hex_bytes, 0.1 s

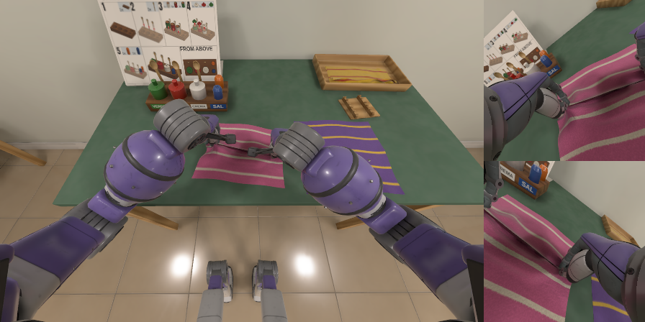R 101 438 277, 0 100 0, 13 0 99, 0, tips 15 43 123, 19 55 125, 4 53 123, -12 50 121. L -84 407 297, 1 100 1, -2 1 -100, 0, tips 17 -56 118, 22 -61 125, 5 -48 122, -12 -53 122. Base. Head 0 60. Camera 453, 0 87 50, 100 0 0

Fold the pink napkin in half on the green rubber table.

80180D7C27EA8067F1FFF8008008008008008008008008008008008007FD7F87CC817800800FFF800800800800800800800800800800800800800800800800800
